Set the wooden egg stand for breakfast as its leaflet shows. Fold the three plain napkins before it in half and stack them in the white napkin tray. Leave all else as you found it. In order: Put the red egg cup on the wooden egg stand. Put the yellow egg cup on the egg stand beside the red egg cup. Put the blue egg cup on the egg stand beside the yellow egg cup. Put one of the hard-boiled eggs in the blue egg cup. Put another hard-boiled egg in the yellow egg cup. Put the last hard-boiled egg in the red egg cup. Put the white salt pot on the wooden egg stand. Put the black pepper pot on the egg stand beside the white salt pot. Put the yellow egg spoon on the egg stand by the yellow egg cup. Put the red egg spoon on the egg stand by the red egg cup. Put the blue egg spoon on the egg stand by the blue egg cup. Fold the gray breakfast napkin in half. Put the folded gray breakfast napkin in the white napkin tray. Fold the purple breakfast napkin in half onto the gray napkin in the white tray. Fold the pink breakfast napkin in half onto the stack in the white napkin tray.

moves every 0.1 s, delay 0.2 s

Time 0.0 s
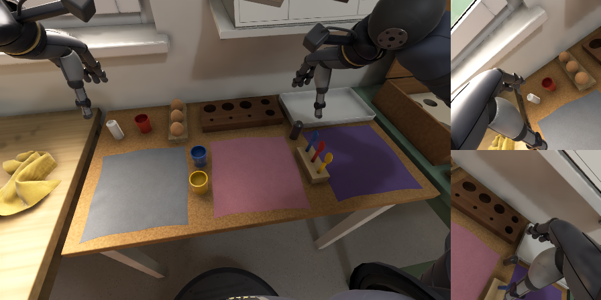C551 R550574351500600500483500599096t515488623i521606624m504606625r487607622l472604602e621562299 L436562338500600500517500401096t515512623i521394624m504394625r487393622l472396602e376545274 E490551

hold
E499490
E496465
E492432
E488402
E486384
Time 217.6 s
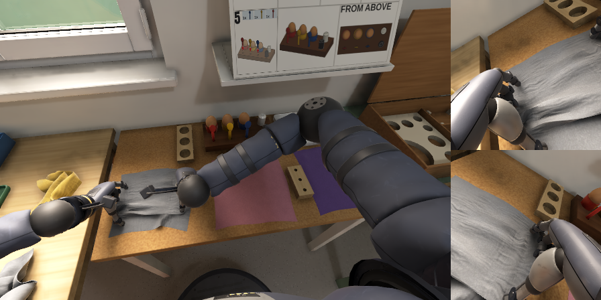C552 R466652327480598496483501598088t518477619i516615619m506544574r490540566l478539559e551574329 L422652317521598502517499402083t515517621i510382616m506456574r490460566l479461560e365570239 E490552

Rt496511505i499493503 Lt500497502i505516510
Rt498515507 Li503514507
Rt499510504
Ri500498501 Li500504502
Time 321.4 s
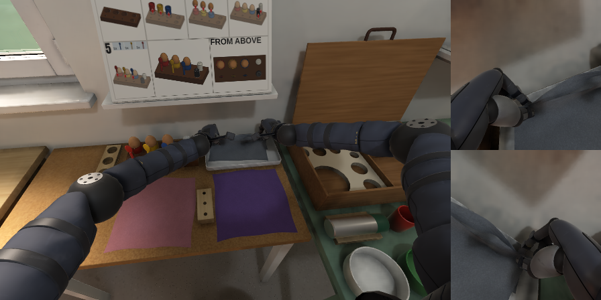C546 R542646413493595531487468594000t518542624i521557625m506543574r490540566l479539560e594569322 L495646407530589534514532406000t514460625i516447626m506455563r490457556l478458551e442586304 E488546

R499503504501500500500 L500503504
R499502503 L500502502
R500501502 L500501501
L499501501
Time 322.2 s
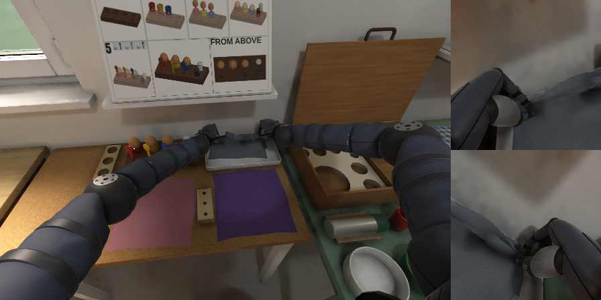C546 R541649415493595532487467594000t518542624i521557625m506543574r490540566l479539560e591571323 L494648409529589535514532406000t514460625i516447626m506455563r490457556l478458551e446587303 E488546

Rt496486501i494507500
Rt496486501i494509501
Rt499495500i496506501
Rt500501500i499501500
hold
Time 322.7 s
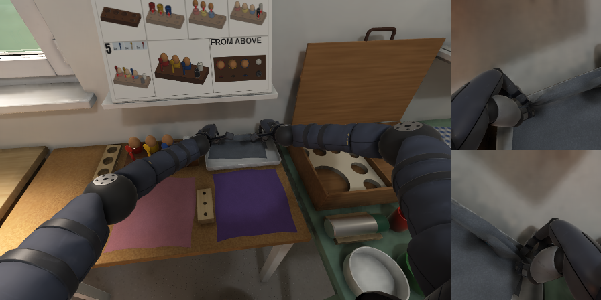C546 R541649415493595532487467594010t514528625i515563626m506544574r490540566l479539560e591571323 L494648409529589535514532406000t514460625i516447626m506455563r490457556l478458551e446587303 E488546

hold
R500499500
R500498500
R500496500
R500495501
R500493501
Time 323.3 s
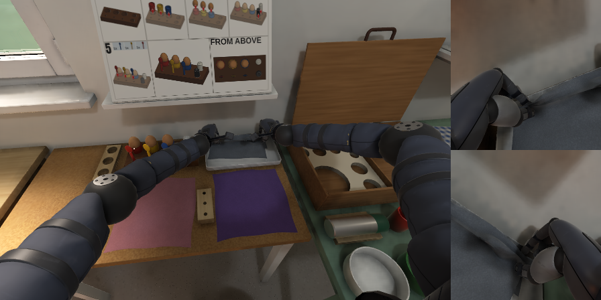C546 R542648415493595532487467594007t515531625i515562625m506544575r490540566l479539560e592570323 L494648409530589535514532406000t514460625i516447626m506455563r490457556l478458551e446587303 E488546

R500491500
R500490498
R500490496
R500490494
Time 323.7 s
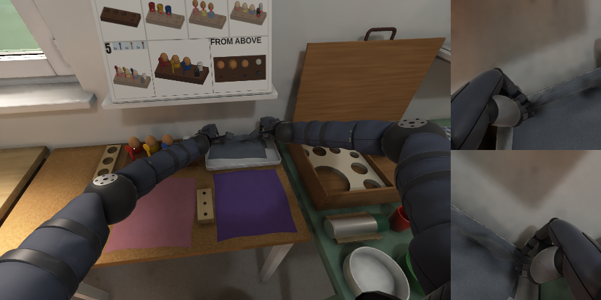C546 R542645416494594532487467594007t515531625i515562625m506544575r490540566l479539560e593568322 L494648409530589535514532406000t514460625i516447626m506455563r490457556l478458551e446587303 E488546

R501490493
R501491493
R501492495
R501495497
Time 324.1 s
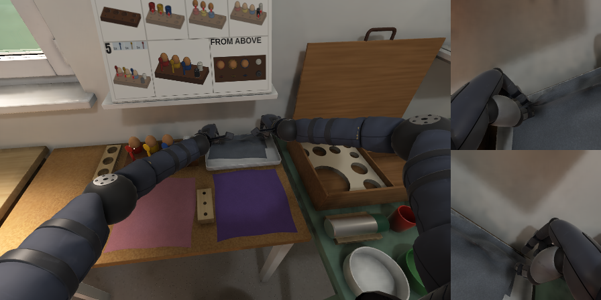C546 R542640413493594532487467594007t515531625i515562625m506544575r490540566l479539560e596565321 L494648409530589535514532406000t514460625i516447626m506455563r490457556l478458551e446587303 E488546

R500498498
hold
hold
Rt501500500i500501500
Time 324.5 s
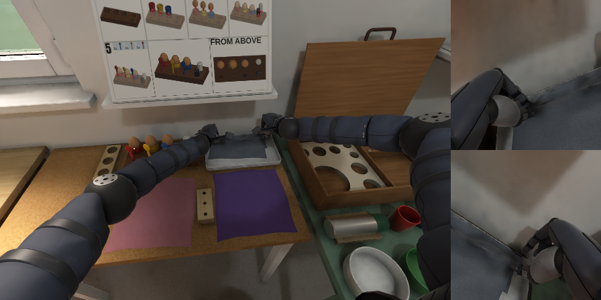C546 R542639412493595532487467594007t515531625i515562625m506544575r490540566l479539560e597564321 L494648409530589535514532406000t514460625i516447626m506455563r490457556l478458551e446587303 E488546

Rt515507499i500511501m500500502r500500501
Rt539523491i500538498m498511532r500498514l500499506
Rt548540476i503561486m496555551r497524546l496507530
Rt534552462i510563474m495599529r493575547l487541543
Rt503553456i509537480m500596493r493604512l479576522
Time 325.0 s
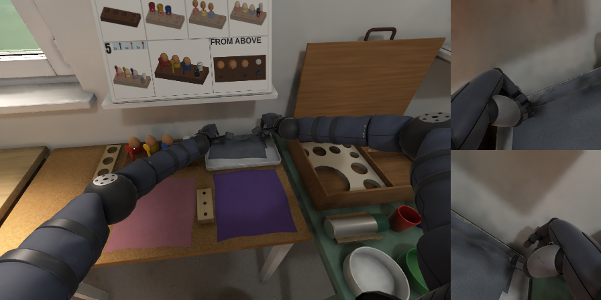C546 R542639412493595532487467594012t553551617i515600624m504556610r490540587l481539570e597564321 L494648409530589535514532406000t514460625i516447626m506455563r490457556l478458551e446587303 E488546

Rt490535471i508516488l485573495
Rt493514487i502507494m503516489r500526487l495534489
Rt498500501i497495505m502509494r500502498l500508494
Rt498485511i492466521m500475505r500484508l501494505
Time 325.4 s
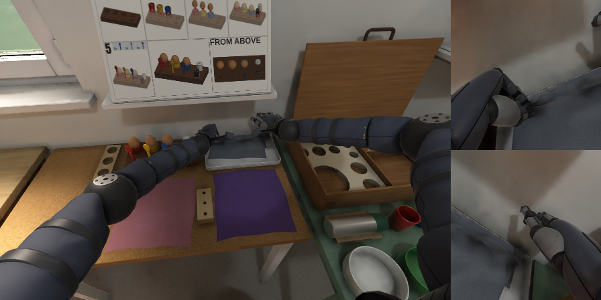C545 R542640411493595531487468594018t559602574i525637603m503632620r483635607l459616591e597565321 L494648410529589535514533406000t514460625i516447626m506455563r490457556l478458551e446587304 E488546

Rt488471514i491435523m501429491r504435507l506463512
Rt476459508i496426514m503417461r506411474l515430493
Rt468459496i500444500m503445450r506431451l516434465
Rt477472494i502472496r503472457l505463461
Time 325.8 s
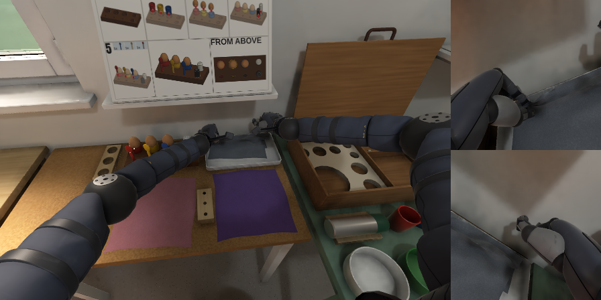C546 R542639412494595532487467594000t546575589i516576629m504561610r487567613l472575603e597564320 L494648409530589535514532406000t514460625i516447626m506455563r490457556l478458551e446587303 E488546

Rt487486496i501491498r501496482l505492476
Rt494496496i500499500m500499497r500499493l504500493
Rt498499497r500500495l501501495
R500500499t498498498
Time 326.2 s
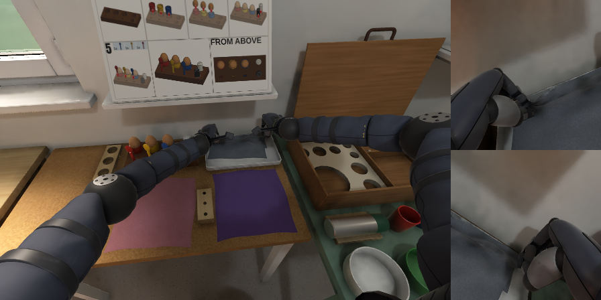C546 R542639412493595532487467594000t524546584i517550625m506544575r490540569l477538563e597564321 L494648409530589535514532406000t514460625i516447626m506455563r490457556l478458551e446587303 E488546

R501501498500500499500
R502503497501500498500t498499498
R502505496501501498500
R502505496501501498500
